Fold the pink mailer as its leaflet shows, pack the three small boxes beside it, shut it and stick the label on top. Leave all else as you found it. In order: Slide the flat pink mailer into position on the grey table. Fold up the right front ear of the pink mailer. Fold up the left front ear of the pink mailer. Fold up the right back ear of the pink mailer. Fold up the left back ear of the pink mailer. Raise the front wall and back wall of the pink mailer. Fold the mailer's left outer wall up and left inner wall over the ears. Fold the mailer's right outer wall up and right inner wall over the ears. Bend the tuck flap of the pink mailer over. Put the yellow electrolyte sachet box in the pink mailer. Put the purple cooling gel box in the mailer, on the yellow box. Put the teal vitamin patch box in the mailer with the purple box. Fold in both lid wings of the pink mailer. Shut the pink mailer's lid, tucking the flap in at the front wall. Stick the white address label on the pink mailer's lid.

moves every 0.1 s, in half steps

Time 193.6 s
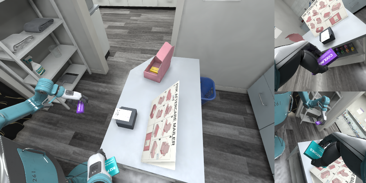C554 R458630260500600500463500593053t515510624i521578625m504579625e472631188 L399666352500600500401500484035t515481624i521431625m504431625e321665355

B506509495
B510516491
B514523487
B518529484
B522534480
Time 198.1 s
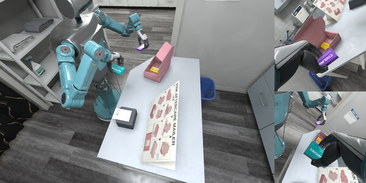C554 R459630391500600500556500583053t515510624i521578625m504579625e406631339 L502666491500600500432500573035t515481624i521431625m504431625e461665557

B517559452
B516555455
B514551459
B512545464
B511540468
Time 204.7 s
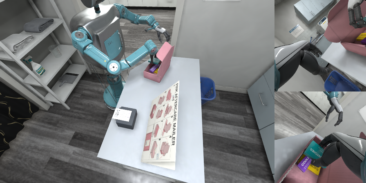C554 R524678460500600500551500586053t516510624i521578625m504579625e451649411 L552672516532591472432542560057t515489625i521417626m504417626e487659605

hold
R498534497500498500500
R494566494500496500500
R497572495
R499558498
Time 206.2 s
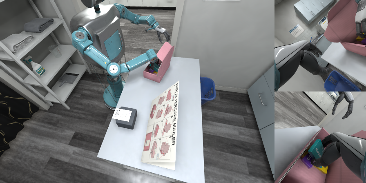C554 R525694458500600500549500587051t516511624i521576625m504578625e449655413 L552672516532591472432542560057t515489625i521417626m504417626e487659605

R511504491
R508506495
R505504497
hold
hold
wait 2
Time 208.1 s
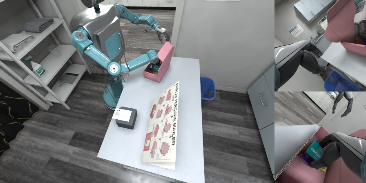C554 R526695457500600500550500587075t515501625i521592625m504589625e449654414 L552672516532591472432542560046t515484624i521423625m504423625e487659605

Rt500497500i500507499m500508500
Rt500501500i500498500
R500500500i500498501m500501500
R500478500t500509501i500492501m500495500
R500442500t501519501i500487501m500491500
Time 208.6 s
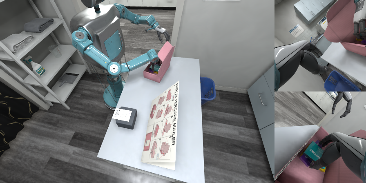C554 R526692457500600500550500587074t515503625i521591626m504592625e450654414 L552672516532591472432542560046t515484624i521423625m504422625e487659605

R498414494t501524500i500484501m500490500 L500496500501504497500
R495408484500498500500t500496499i500503499m500502500 L502490496500512493500
R488412465501496497500 L505478490501524487500
R481418443500496496500i500510499 L507466481503538479500
R475424431500492493500 L508460476505548473500
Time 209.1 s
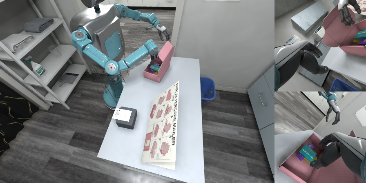C554 R523669447503600499547499588073t515504624i521591625m504592625e450645406 L553666512536587466452548574046t515484624i521423625m504422625e490652608

R473428427500486488500 L511462472503552472500
R473434427500480481500 L513466473503550472500
R474440429499476477500 L517470475505544473500
R478446431498472475500 L517472475505544473500
R482452434498466471500 L516474469505548473500
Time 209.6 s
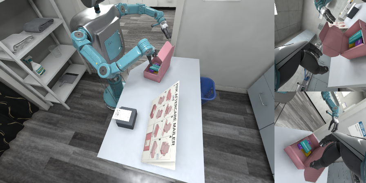C554 R517652428524597502526492596074t515502624i521592625m504592625e442639395 L557657505539579453501550586046t515484624i521423625m504422625e501636608

R487462438498464466500 L514476465503552472500
R493472443499464465500 L515476464503552472500
R500484451499462465500 L516480466503552472500
R506492456499462465500 L516482466503552472500
R512502459499462465500 L516484466503550472500
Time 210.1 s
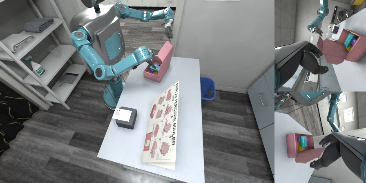C554 R518646415551585515488490599074t515502624i521592625m504592625e438638391 L561651495532571438553541574046t515484624i521423625m504422625e511648589

R519510462496464464500 L516486466505550471500
R526520467496464464500 L517490468505550471500
R537528472498464466500 L517492468505550471500
R536530478498470471500 L519496469505550471500
R520518490 L519500469505548471500
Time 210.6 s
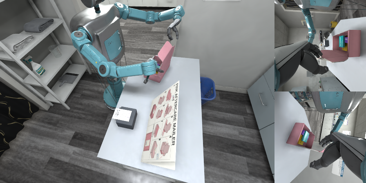C554 R526651408567567532458499591074t515502624i521592625m504592625e444635395 L566649486519567428589519541046t515484624i521423625m504422625e523641565

R505506497498496494500 L517506470506548472500
L515512474506548472500
L512514481504542476500
L506508491503522486500
hold
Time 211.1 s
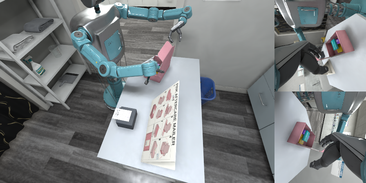C554 R526651408567566532457500590074t515502624i521592625m504592625e444635395 L568651480507567426600500509046t515484624i521423625m504422625e528627544

hold
L501502502500500500500
hold
hold
R502516506t500505500i500495500m500495500 L492516495500498500500t500495500i500504500m500504500
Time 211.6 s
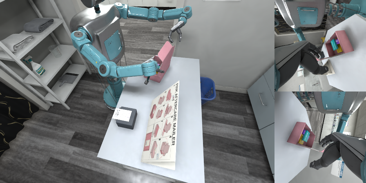C554 R526651408568566532457500590074t515502624i521591625m504592625e444635395 L568651481507567426600500509046t515484624i521423625m504422625e528627544

R504534514t500506500 L487534491500496500500m500505500
R506542517500502500500i500495500m500495500 L486542490t500495500i500504500
R503540517t500505500i500495500m500495500 L486540490500496500500t500496500i500504500m500505500
R501532513t500505500i500495500m500495500 L486532490t500496500i500504500m500504500
R501522509i500495500m500495500 L491522494t500496500i500504500m500505500
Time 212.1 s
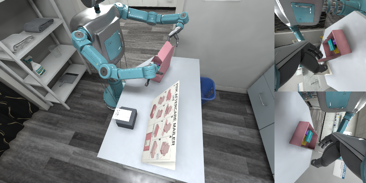C554 R527661412568567531458500591059t515510624i521584625m504584625e443641397 L564660478509567426599500512034t515478624i521429625m504429625e526636548

R500512504t500505500i500495500m500495500 L495512496498498501500t500496500i500504500m500505500
R501504502500502500500t500504500i500495500m500495500 Lt500496500i500504500m500504500
R500500500t500504500i500495500m500495500 L498502501t500496500i500504500m500505500
R498500501500502500500t500504500i500495500m500495500 Lt500496500i500504500m500505500
Rt500504500i500495500m500495500 L498500501t500496500i500504500
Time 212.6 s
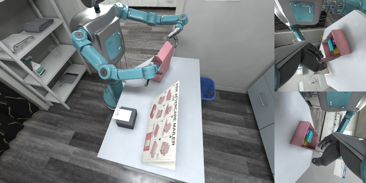C554 R527662412568567530459500591045t515516624i521576625m504576625e442643397 L564662478509567426599500513020t515472624i521435625m505437625e525638549

R498500501t500504500i500495500m500495500 L498500501500498500500t500496500i500504500m500505500
R498500501500502500500t500504500i500495500m500495500e494498494 Lt500496500i500504500m500505500
Rt500504500i500495500m500495500 Lt500495500i500504500
R498500501t500504500i500495500m500495500 L499500498t500498500i500504500m499500500
Rt500504500i500495500m500495500 Lt500501500i500504500
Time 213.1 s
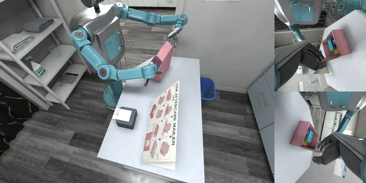C554 R527662413568567530460500592032t516522624i521568625m504569625e441643396 L563662478510567426599500514012t515468625i521441625m504441626e525638550

R498500501500502500500t500504500i500495500m500495500 L499500498500498500500i500504500
Rt500504500i500495500m500495500 L498500501i500505500
Rt500504500i500495500m500495500 L498500501i500505500
R500500500t500505500i500495500m500495500 Li500505500
R498502501500502500500t499505500i500495500m500495500 L500500500500498500500t500492498i500503498m501503499
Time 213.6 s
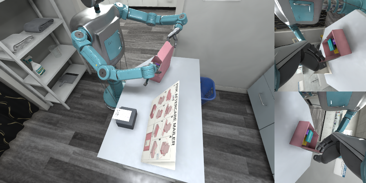C554 R526662413569567529461500592019t516527624i521561625m504562626e441643396 L563662478511567426599500515011t515470625i521448626m504440625e525639550

Rt499505500i500495500m500500499 L497500499t502478493i499511495m501507497
R498500501t500505500i500495500m500501500 Lt504466485i499518490m501512495
R499500503500502500500t500505500i500494500 L498500501500498500500t504467484i498519490m501514494
R495502508500508500500t500505500i500494500 L494502502499492498500i499520489m500513494
R488502515502516499500t500501500 L487502501499486498500i499520489m500513494e492522540
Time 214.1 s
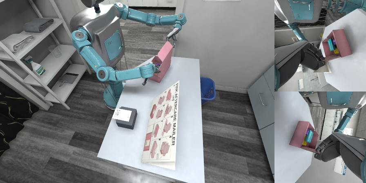C554 R526663414570567526466500594009t515534625i521553626m504562626e439645395 L562662478514566427598500519000t515462623i521451623m504443625e524641553

R481502522501524497500t501508497i500495497m500496498 L478502502497480499500
R481502526500532496500t502520492i499489494m500492497 L472502501496472500500t505470485
R484502531501536494500t503526489i499487492m500491496 L468502499494466499500
R489500535503538493500t502522491 L465502494494462499500
R494500535502538492500t503524489i498486493m501494497 L466502488493460497500
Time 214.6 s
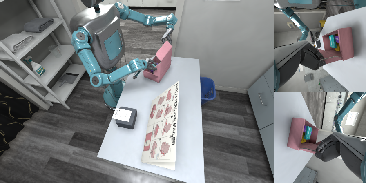C554 R521663420577563502497501600000t516538623i522549623m504556623e424657393 L555663478536564432588500547000t516462623i521451624m504447624e518650569

R497502537500538493500t503527487i497485492m501494497 L469502484492460495500m501507496
R502502537499540491500t504530485i496483491 L469504481492462495500
R504502536499540491500 L471504480492462495500i498521488m501504497
R505502535498538489500t504531484i496480489m500494498 L473506479494462494500
R505504535496538490500i497479489 L474508481493462493500i498523487
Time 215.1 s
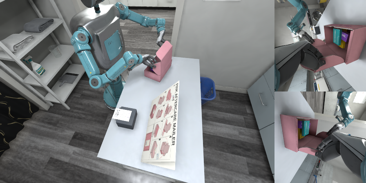C554 R522664428577557473533500594000t516539623i522550624m505554622e418665397 L549663474562557447565500576000t517461623i521449624m505449622e512656578

R501508532495534489500m500495499 L470510483492466491500
R495512529494530487500 L469514489493472488500
R485518526492520484500t503530485i498477487m500497499 L469522500491482486500t502472486i498524486m499503499
R478524521489510483500 L469528508490492485500
R474530519489502483500 L470534512492498484500
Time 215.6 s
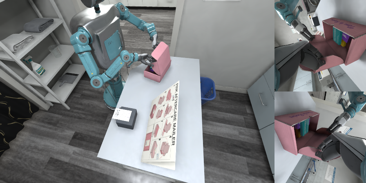C554 R518667434578544455550499586000t516540623i521551625m504552623e414676407 L542667474577544455550501586000t517461623i521449625m504449622e503665581

R475534516489500483500 L472538515492500484500
R475538513487500482500 L475542516491500482500t501472486m501501500
R477542512487500482500 L476544515492500479500
R479544511485500481500 L480546513491500478500
R482544509487500482500 L483544511490500480500
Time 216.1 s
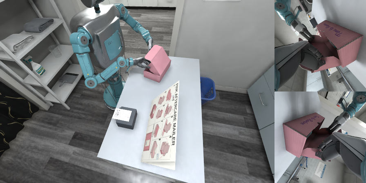C554 R512676437584524452550499586000t516540623i521551625m504553623e398682414 L535676478584524451550501586000t517461622i521449625m505449623e489671589

R489532505491500489500 L491532508495500489500
Li498525485
Ri498475486 L502508499
hold
Lt500479491i498520490
L501506502t500492498i500507497m500501500
Lt500501500i500499500m500499500
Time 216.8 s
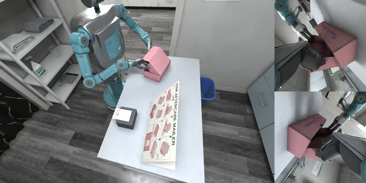C554 R510678438585520451550499587000t515540622i521551625m504553623e393684417 L534678479584520450551501586000t517461623i521448625m505449623e484673591

L500504504t500501500i499499500m500498500
L500502507t500501499i499498500m500497500
L492498521503508501500t500501499i500498500m500497500
L485494540505516504500t500504500i500492500m500493501
L489490557506516510500t499512501i500486501m500487502
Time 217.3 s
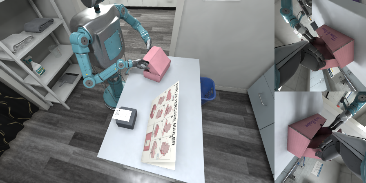C554 R510678438585520451550499587000t515540622i521551625m504553623e393684417 L532677484581523446555500583005t516465623i521445625m505445623e487666598

L499484562510514515500t499519501i500481501m500484502
L516476563516508521500t499520501i500480500m499483501
L530468562519502523500t499519501i500480500m499482501
L533448548516494530500i500486499m499483500
L528422525511484536500t500507500i500491500
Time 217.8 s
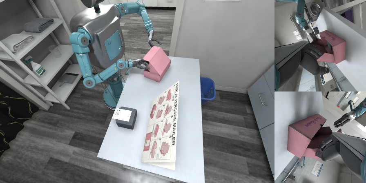C554 R510678438585520451550499587000t515540622i521551625m504553623e393684417 L535672499572542446560500580053t515489625i521419626m504422625e499632611

L507414489504476540500m500494500
L488418455499468543500
L480430435494462544500
Rt503528486i498474485m500498499 L480444427493462545500
L478462424491462546500
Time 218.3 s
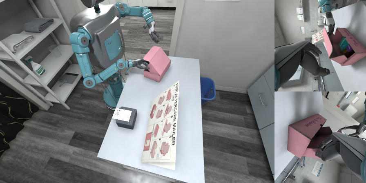C554 R510678438585520451550499587000t515540622i521551625m504553623e393684417 L534652491563569464533519592064t515493624i521413625m504413625e510643595

L478474424493462545500
L476482425493462545500
L476492425494462546500
L477502427494462546500
L478508428493462545500
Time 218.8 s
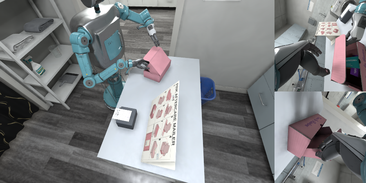C554 R510678438585520451550499587000t515540622i521551625m504553623e393684417 L526648469536591478484530594064t515493624i521413625m504413625e519652560

L480518435493462545500
L485528443492464543500
L491524463493474530500
L496512486497488514500
hold
